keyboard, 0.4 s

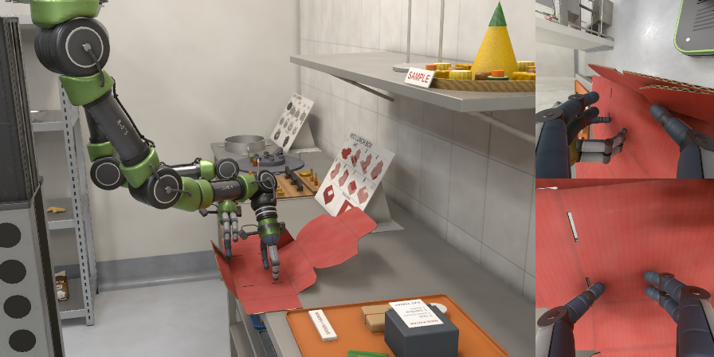R -4 689 1542, 7 100 3, -20 -2 98, 54, tips 0 -36 146, 12 34 147, -12 35 146. L -126 642 1609, 9 62 -78, -15 79 60, 70, tips 0 44 146, 12 -43 147, -12 -43 147. Base. Camera 1571, -1 27 96, 100 3 0

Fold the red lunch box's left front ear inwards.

R> z16 thumb 0 -8 0 index 0 8 0 middle 0 8 0 L> d15 r8 w19 x11 thumb 0 -7 0 index 0 7 0 middle 0 7 0
